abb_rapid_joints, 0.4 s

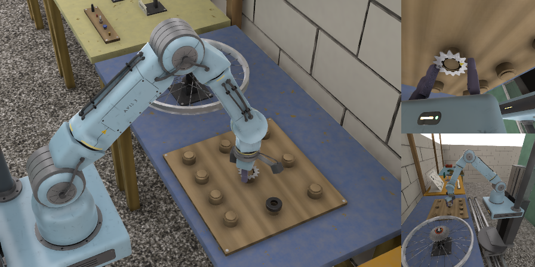R joints 3 44 -3 110 -3 31 -151, 547 -43 848, 0 0 -100, -72 -69 0, 59. Torso joints 536. Base. Camera -16 -909 1949, 33 66 -67, 89 -45 -1
MoveAbsJ [2.6,43.9,-3.3,109.5,-2.7,30.8,-151.4], vmax, fine, tool0;
g_MoveTo 59.1;
Set_torso [535.6];
Set_base [0.0,0.0,0.0];

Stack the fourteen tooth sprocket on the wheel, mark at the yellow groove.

MoveAbsJ [-3.7,38.2,-5.3,108.8,-4.0,39.1,-145.0], vmax, fine, tool0;
g_MoveTo 56.3;
Set_base [0.0,0.2,0.0];
